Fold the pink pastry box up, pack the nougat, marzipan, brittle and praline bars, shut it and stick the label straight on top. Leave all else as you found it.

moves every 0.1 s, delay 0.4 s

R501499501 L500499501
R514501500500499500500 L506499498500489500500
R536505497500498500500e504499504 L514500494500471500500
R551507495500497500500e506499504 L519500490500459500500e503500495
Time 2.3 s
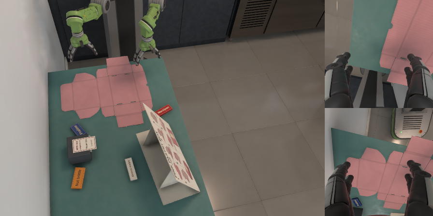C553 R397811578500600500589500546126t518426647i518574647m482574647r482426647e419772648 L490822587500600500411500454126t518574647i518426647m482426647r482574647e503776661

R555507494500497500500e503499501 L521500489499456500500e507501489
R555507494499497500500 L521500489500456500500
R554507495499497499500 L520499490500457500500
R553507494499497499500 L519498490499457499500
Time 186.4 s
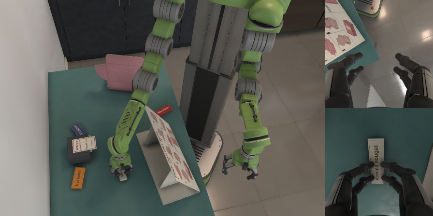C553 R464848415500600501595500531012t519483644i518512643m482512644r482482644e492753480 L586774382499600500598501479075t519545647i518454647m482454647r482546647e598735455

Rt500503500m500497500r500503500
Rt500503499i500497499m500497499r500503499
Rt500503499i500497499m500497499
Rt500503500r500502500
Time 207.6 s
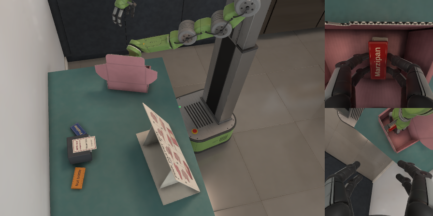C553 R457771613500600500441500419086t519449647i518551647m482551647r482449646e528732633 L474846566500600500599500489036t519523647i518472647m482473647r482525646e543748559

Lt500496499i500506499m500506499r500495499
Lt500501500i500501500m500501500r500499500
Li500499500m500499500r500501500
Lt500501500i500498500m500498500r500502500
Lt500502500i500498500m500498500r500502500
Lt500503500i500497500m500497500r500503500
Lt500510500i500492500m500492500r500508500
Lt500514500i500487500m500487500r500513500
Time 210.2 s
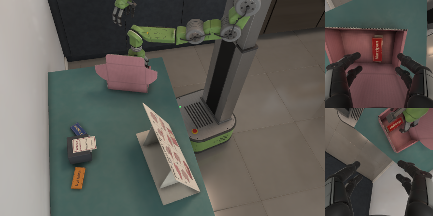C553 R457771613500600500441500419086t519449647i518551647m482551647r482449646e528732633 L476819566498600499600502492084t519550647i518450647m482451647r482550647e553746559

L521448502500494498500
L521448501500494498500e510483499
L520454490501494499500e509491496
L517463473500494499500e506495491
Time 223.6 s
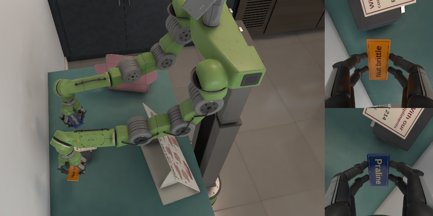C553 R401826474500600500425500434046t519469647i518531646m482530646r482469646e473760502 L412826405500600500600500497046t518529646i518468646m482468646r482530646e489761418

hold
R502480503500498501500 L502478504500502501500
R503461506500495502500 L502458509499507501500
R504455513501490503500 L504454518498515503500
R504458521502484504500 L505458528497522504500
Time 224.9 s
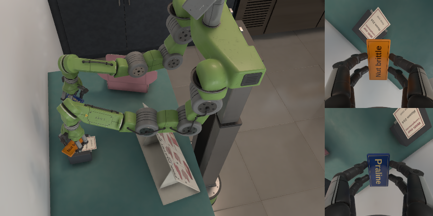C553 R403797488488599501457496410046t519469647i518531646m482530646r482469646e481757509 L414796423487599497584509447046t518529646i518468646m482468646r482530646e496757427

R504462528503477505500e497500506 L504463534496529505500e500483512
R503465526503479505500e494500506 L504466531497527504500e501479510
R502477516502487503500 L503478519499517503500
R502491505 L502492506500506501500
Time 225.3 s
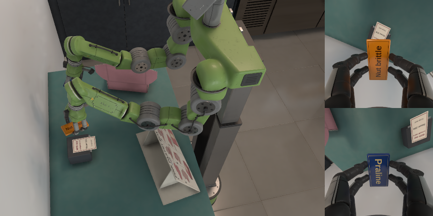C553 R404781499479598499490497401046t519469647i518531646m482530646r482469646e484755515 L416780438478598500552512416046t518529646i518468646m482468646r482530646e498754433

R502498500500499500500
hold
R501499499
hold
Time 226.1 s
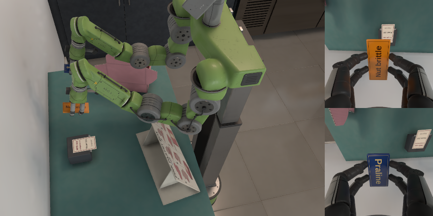C553 R405767509473596496519501402046t519469647i518531646m482530646r482469646e484753519 L417767450473596505517510402046t518529646i518468646m482468646r482530646e499747437

B474474510
B467467513
B462462515
B458457517
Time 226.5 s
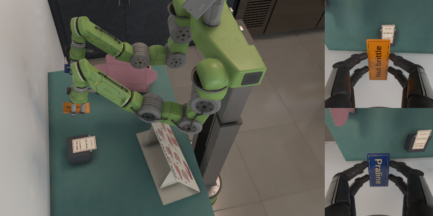C553 R406767510473596496519501402046t519469647i518531646m482530646r482469646e485753521 L418767451473596505518510402046t518529646i518468646m482468646r482530646e501747439

B455454518
B453453518
B454453518
B455454518
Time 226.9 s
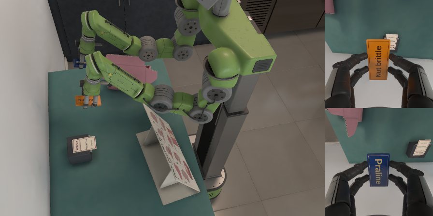C553 R417767521473596495523501403046t519469647i518531647m482530646r482469646e495753534 L431767463472596504522510403046t518529646i518468646m482468646r482530646e513747453

R501499500 B457457517
B460460516
B466465514
B472472511
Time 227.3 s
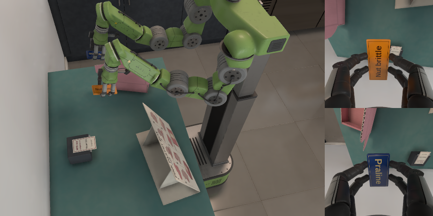C553 R430767537473596493528501404046t519469647i518531646m482530646r482469646e507753555 L447767480472596502527510404046t518529646i518468646m482468646r482530646e530747474

B479479508
B487487505
B494494503
B497496503
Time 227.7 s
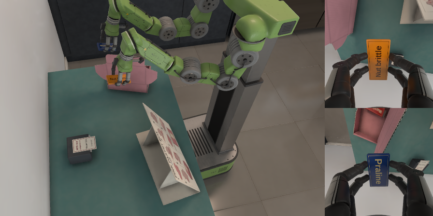C553 R441767552473596492533501406046t519469647i518531646m482530646r482469646e517753572 L461766495472596501531510406046t518529646i518468646m482468646r482530646e543748493

B495492505
R502499501 B491485510
B487478515
B483471519
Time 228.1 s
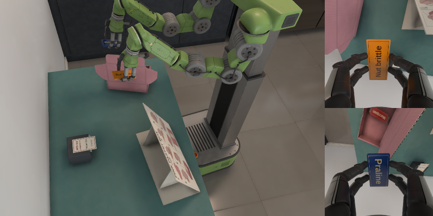C553 R445767557474596491534501406046t519469647i518531646m482530646r482469646e520753579 L466766501472596500533510406046t518529646i518468646m482468646r482530646e548748500

B480465523
B477459526
B474455530
B472450533
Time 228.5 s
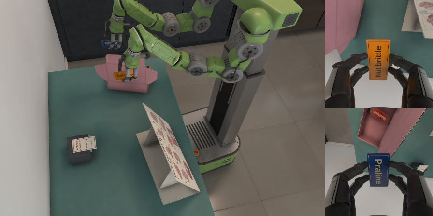C553 R446767557474596491537502407046t519469647i518531646m482530646r482469646e521753584 L468767502472596500536511407046t518529646i518468646m482468646r482530646e551747506

B471447535
B469443538
B467441539
B465439540
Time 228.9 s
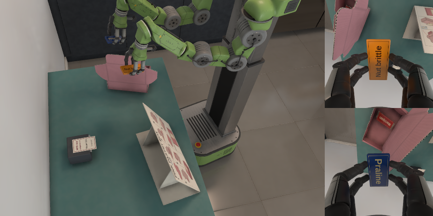C553 R449767566475596489544501410046t519469647i518531646m482530646r482469646e522753597 L476767512472596498543510410046t518529646i518468646m482468646r482530646e558747522

B465438541
B465437542
B466438541
L500500500 B467440540
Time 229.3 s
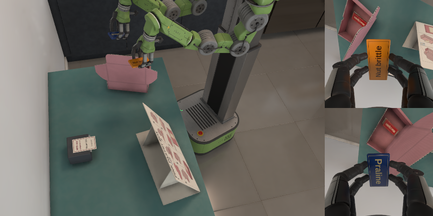C553 R452767576476596486554501416046t519469647i518531646m482530646r482469646e521753615 L485767526473596495553510416046t518529646i518468646m482468646r482530646e566747544

B468441539
B469444536
B470447534
B473453532
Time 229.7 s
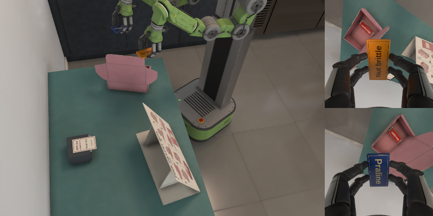C553 R455767589478596483564501423046t519469647i518531646m482530646r482469646e518753635 L493767543474596491563510423046t518529646i518468646m482468646r482530646e571748571

B476457529
B478462525
B481468521
B485474518
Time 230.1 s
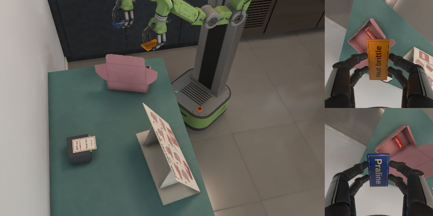C553 R455767600480596481572501431046t519469647i518531646m482530646r482469646e512753653 L498767559475596488571510430046t518529646i518468646m482468646r482530646e573748595

B489480514
B493487509
B496494504
B499496502
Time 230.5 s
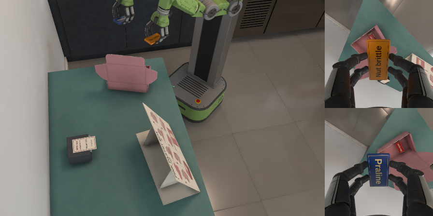C553 R455767607482596479578501437046t519469647i518531646m482530646r482469646e508753665 L501767570476596486576510436046t518529646i518468646m482468646r482530646e572748612

B501492505
B502485511
B503477516
B504470521
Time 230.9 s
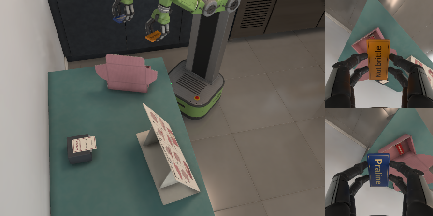C553 R454767610482596479579501439046t519469647i518531646m482530646r482469646e506753669 L502767574476596485578510439046t518529646i518468646m482468646r482530646e572748618

B506463525
B507457529
B507452533
B508448537
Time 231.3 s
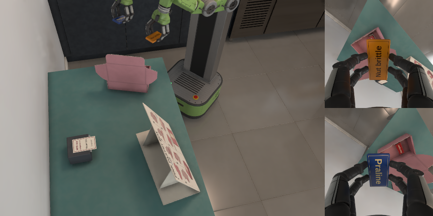C553 R453767608483596479581502442046t519469647i518531646m482530646r482469646e501753670 L501767573476596485580511441046t518529646i518468646m482468646r482530646e569748621

B509445539
B509442541
B510439543
B510438544
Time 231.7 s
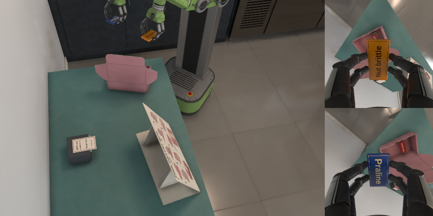C553 R443767606485596477586501449046t519469647i518531646m482530646r482469646e487753671 L495767575478596483585510448046t518529646i518468646m482468646r482530646e559748628

B510438543
B510439543
B510440542
B509442540
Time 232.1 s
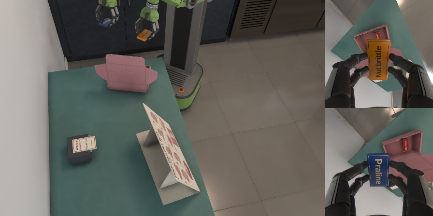C553 R433767600488596475592501460046t519469647i518531646m482530646r482469646e468753670 L487767576480596480591510459046t518529646i518468646m482468646r482530646e544748636

B509446538
B508450535
B507455532
B506461527
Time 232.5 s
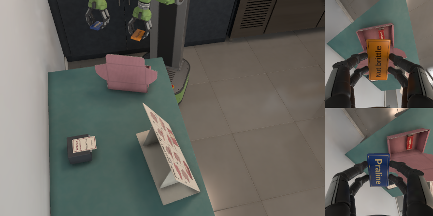C553 R421767592491596474596501472046t519469647i518531646m482530646r482469646e448753667 L478767576483596478595510471046t518529646i518468646m482468646r482530646e528748643

B505467523
B503474519
B502481514
B502488508
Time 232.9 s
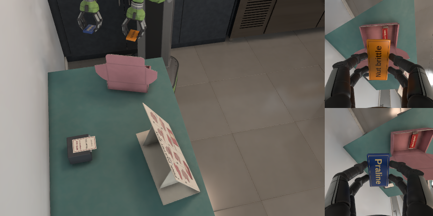C553 R413767585494596473598501483046t519469647i518531646m482530646r482469646e431753662 L471767575486596476598510482046t518529646i518468646m482468646r482530646e514748647

hold
hold
hold
hold
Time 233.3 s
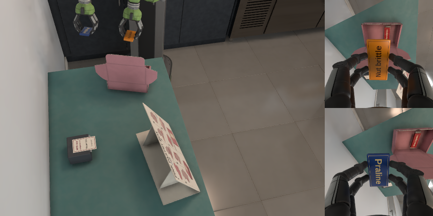C553 R409767581496596473599501489046t519469647i518531646m482530646r482469646e423753659 L468767574487596475599510487046t518529646i518468646m482468646r482530646e506748648

hold
hold
R500501501 L500501501
R501507501e500508498 L501507501e500508498
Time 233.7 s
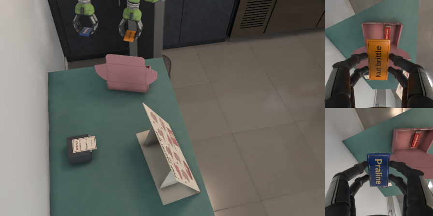C553 R409767580496596473599501489046t519469647i518531646m482530646r482469646e422753658 L468767574487596475599510488046t518529646i518468646m482468646r482530646e505748648

R502515501e500516499 L502515501e500516499
R502522502e500523499 L502523501e500522499
R501524501e500525499 L501525501e500524500
R500523501e500524498 L501523502e500524499
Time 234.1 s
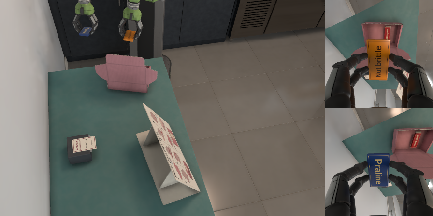C553 R408767580496596473599501489046t519469647i518531646m482530646r482469646e422753658 L468767574487596475599510488046t518529646i518468646m482468646r482530646e505748648

R500521501e500522498 L500521502e500522499
R500520502e500522499 L501521501e500521499
R501520502e500521499 L501520501e500521498
R501517501e500518498 L501517501e499519498
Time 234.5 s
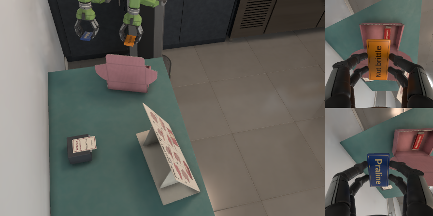C553 R409776580496596473599501489046t519469647i518531646m482530646r482469646e422762658 L468776574487596475599510488046t518529646i518468646m482468646r482530646e505757648

R501510501e499513497 L501510501e499514497
Le499506498
Re500501498 Le499501498
R501499502 L500499502
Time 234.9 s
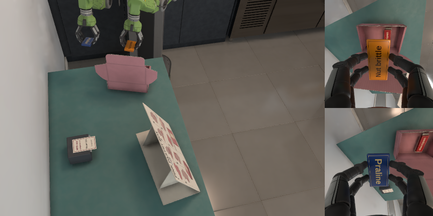C553 R408786580496596473599501489046t519469647i518531646m482530646r482469646e422772658 L468786574487596475599510488046t518529646i518468646m482468646r482530646e505766648

hold
Ri500489497r500509499
R501503501501500500500 L498507500501500499500
R500511501503500500500 L491525496505500498500
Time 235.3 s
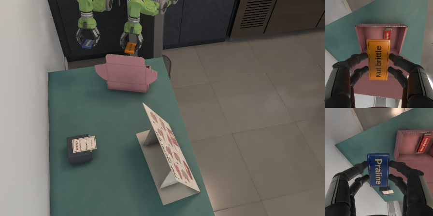C553 R408789580496596473599501489046t519469647i518531646m482530646r482469646e422775658 L468789574487596475599510488046t518529646i518468646m482468646r482530646e505770648

R498519501504500500500e499504498 L485540493508500497500
R497522500505500499500e499503499 L483546492509500496500
R498522500505500499500e499501499 L482546493509500495500
R499520501505500499500e499500500 L483545493509499496500
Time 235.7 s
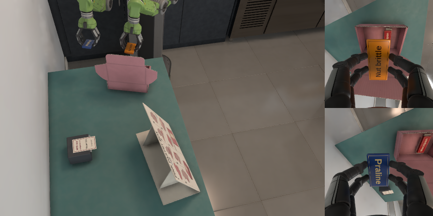C553 R409789580496596473599501489045t519469647i518530646m482530646r482468646e422775658 L468790574488596476599509488046t518529646i518468646m482468646r482530646e504770648

R499520502505500500500e499501498 L485544494508500497500e492501489
R498521501505500500500e500500498 L489542496506500497500e489501487
R499521501505499499500 L493539497503500498500
R499521501505499499500 L496535499501500500500
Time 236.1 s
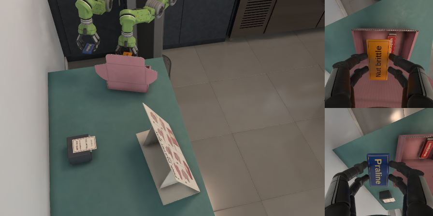C553 R408799580497598480599501489045t519469647i518530646m482530646r482468647e421777658 L460809571495599489599504489046t518529646i518468646m482468646r482530646e499773641

R499521501504500500500e499502496 L499533500500500500500e500506499
R498521501504500500500 L501533500
R498521501505500500500e499501497 L501532501e500513499
R499521501505500500500 L501532501
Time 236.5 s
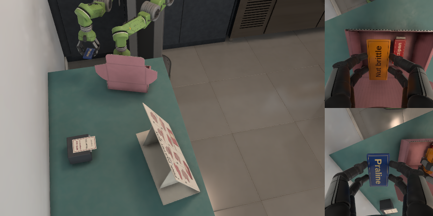C553 R407808580499599488599500490045t519469647i518530646m482530646r482468647e421777658 L455828568500600500599500490046t518529646i518468646m482468646r482530646e494773636

R499517501504500500500 L501527500
R500508501 L501514500
R501502501
hold
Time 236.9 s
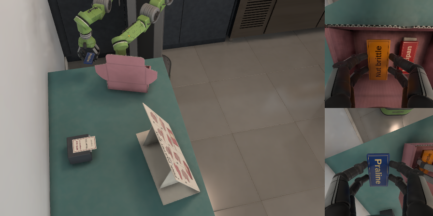C553 R405818580499600496599500490045t519469647i518530646m482530646r482468647e420777656 L454842568500600500599500490046t518529646i518468646m482468646r482530646e493777635

Ri500490498r500511498e499503496 Le500498499
hold
R501498501500500500500
hold
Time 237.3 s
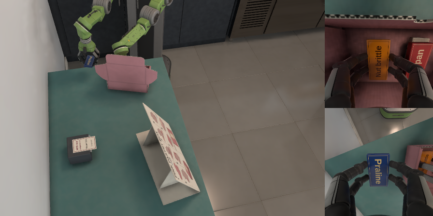C553 R405823580500600500599500490045t519469647i518530646m482530646r482468647e420778655 L454850568500600500599500490046t518529646i518468646m482468646r482530646e493779635

hold
Lt500493499r500489498
R501499501
R502499500 L502499501
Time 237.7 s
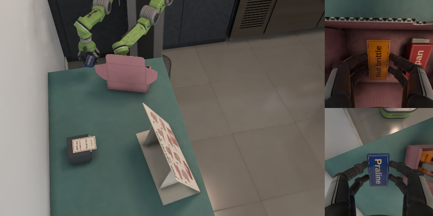C553 R405823580500600500599500490045t519469647i518530646m482530646r482468646e420779655 L454850568500600500599500490046t518529646i518468646m482468646r482530646e493779635

hold
L502499501
hold
hold
Lt500494499i500508499m500509498r500491498
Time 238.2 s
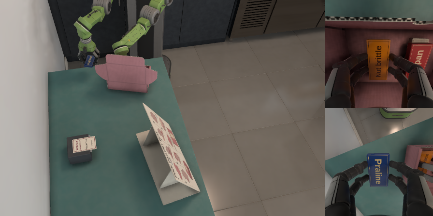C553 R405823580500600500599500490045t519469647i518530646m482530646r482468646e420779654 L454850568500600500599500490046t518529647i518468646m482468646r482530646e493779635

Lt500498499i500503499m500504499r500496499
Lt500501500i500499500m500499500r500501500
Li500499500m500499500
Lt500502500i500498500m500498500r500502500
Lt500502500i500498500m500498500r500502500
Lt500505500i500496500m500495500r500505500
Lt500511500i500490500m500490500r500510500
Li500492500m500493500
Li500496500
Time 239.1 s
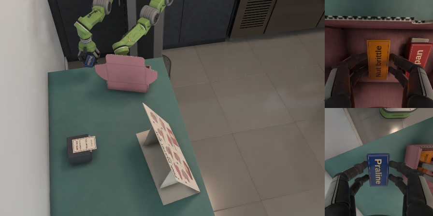C553 R405823580500600500599500490045t519469647i518530646m482530646r482468646e420779654 L455850568500600500599500490050t518531647i518465646m482466646r482532646e493779635

hold
hold
hold
hold
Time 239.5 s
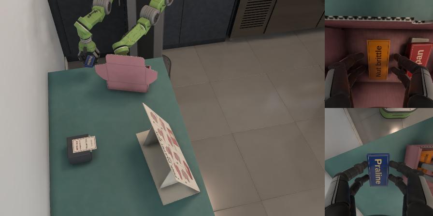C553 R405823580500600500599500490045t519469647i518530646m482530646r482468646e420779654 L455850568500600500599500490068t518541647i518457646m482458646r482540646e493779635

L501498501
L501482501
L501462502
L504452502
R502498501 L508451502e503486499
R519499497 L521461502e510493500
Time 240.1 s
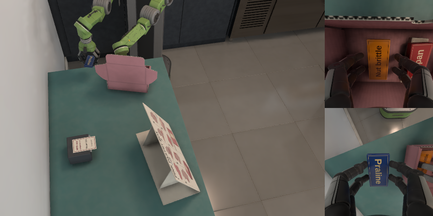C553 R405823580500600500599500490045t519469647i518530646m482530646r482468646e420779654 L455849568500600500599500490069t518542647i518458646m482458646r482541646e493779635

R540500492 L535474503
R552501489 L546487503
R554500489 L551495503
R554500489 L552499504
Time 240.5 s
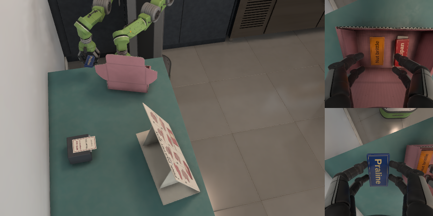C553 R406823580500600500599500490045t519469647i518530646m482530646r482468646e420779654 L457829568499600499599500490069t518542647i518458646m482458646r482542646e494775636

R552500489e522495487 L551500504
R551501489e522495486 L551500504
R548503490e521495485 L550499504e513503501
R539512492e512496492 L550499504e522505504
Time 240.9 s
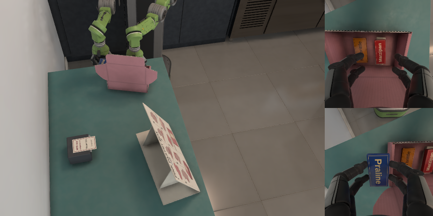C553 R428824574499600500599501490045t519469647i518530646m482530646r482468647e428777651 L476824568499600499599501490069t518542647i518458646m482458646r482542646e504777638

R528523495e508497496 L551500504e522506503
R515530498e505499499 L549500504e521505502
R506533499 L547499504
R500535501 L532499503
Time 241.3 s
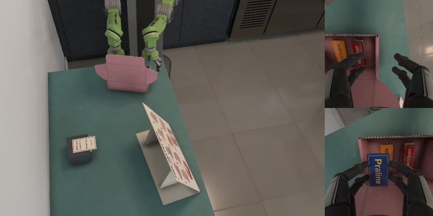C553 R449826568499600500599501490045t519469647i518530646m482530646r482468647e438774645 L498824568500600499599500490069t518542647i518458646m482458646r482542646e514780642

R498534501 L512500502
R498522501 L501499501
R498508501m500491498r500511497
L499498501500500500500
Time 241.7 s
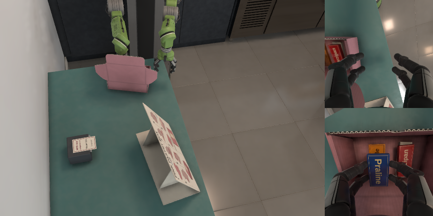C553 R455839567499600501599501490045t519469647i518530646m482530646r482468647e442774643 L519825569499600500599501490069t518542647i518458646m482458646r482542646e524783643

hold
hold
hold
R498499501 L499500501
